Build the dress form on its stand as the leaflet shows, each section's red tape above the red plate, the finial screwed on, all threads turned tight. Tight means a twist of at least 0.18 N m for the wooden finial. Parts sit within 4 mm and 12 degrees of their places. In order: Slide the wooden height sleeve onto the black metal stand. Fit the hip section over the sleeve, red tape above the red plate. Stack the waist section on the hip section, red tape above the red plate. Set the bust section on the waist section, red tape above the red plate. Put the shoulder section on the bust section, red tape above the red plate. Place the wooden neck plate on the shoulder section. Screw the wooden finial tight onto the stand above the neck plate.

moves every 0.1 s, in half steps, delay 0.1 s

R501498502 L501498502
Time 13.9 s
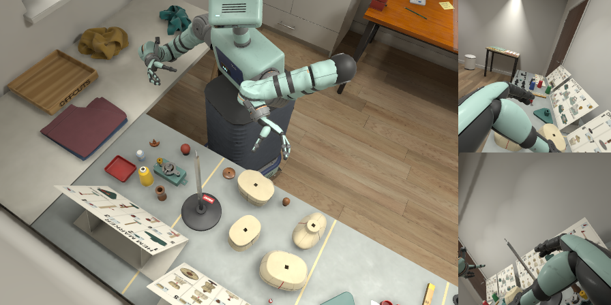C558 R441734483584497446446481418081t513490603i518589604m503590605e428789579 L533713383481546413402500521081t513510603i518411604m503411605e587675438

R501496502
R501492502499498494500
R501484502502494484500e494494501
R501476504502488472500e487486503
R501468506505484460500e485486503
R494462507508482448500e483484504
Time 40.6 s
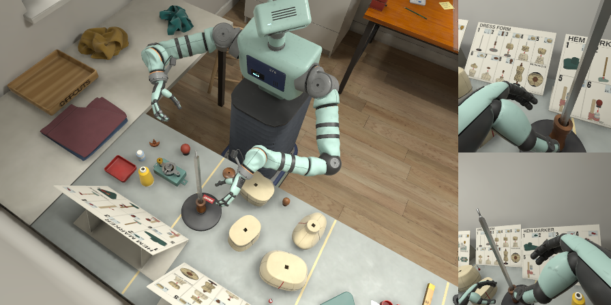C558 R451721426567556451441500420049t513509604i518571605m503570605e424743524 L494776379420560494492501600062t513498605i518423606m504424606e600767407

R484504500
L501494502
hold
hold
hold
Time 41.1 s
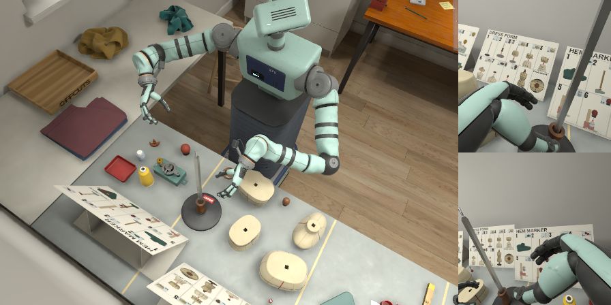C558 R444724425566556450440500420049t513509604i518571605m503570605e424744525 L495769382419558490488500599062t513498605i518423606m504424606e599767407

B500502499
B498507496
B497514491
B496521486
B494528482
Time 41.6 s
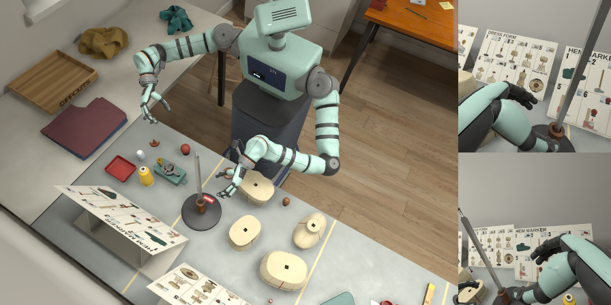C558 R444724426566556449439500421049t513509604i518571605m503570605e427744526 L495769382419558491489500599062t513498605i518423606m504424606e600767405

B492536478
B492542474
B491547470
B490552467
B489557464
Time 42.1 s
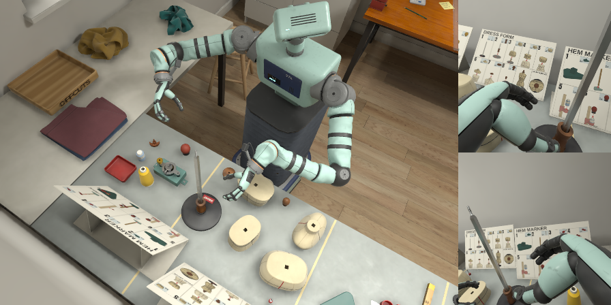C558 R456724427560556443432500427049t513509604i518571605m503570605e446744529 L502769379418558499499500600062t513498605i518423606m504424606e608767393

B488561461
B488564460
B488567459
B487568457
B487568456
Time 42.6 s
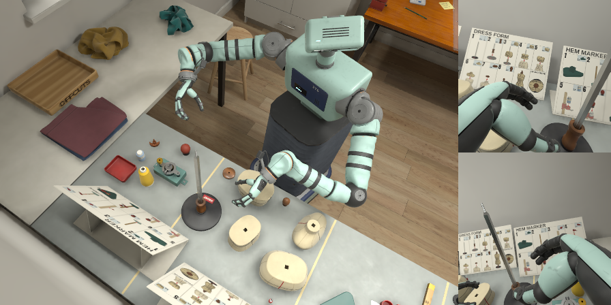C558 R473724429551556435421500438049t513509604i518571605m503570605e479744530 L512769374419558511514500599062t513498605i518423606m504424606e619767372

B488568457
B488568458
B488566458
B488563460
B489560463
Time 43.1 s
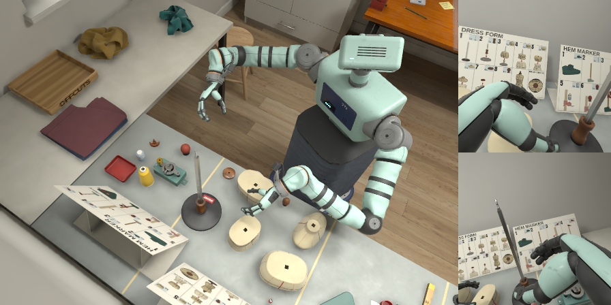C558 R492724427540556427412500452049t513509604i518571605m503570605e515744526 L521769367422558525530500595062t513498605i518423606m504424606e626767347

B489556465
B490551467
B491545471
B492539475
B494533479
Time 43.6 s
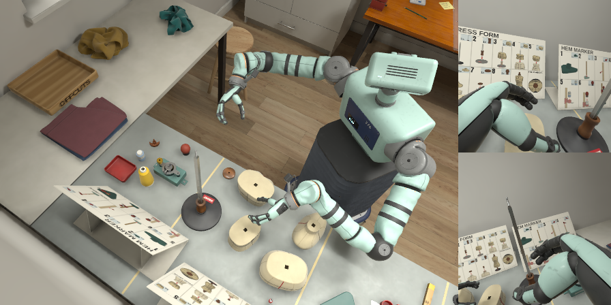C558 R507724423530556423407500464049t513509604i518571605m503570605e543744519 L528769359426557535542500591062t513498605i518423606m504424606e629767326

B495527484
B496519488
B497511492
hold
hold
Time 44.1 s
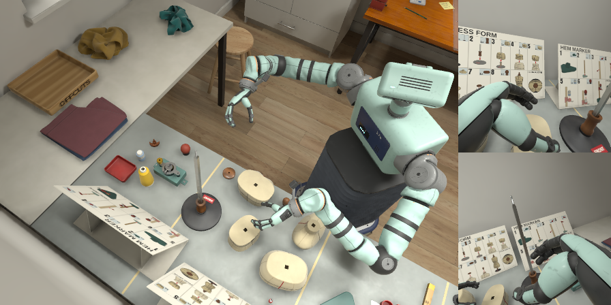C558 R514724420525556421405500470049t513509604i518571605m504570605e555744514 L531769356428557539547500588062t513498605i518423606m504424606e629767317

L501496504
hold
hold
hold
hold
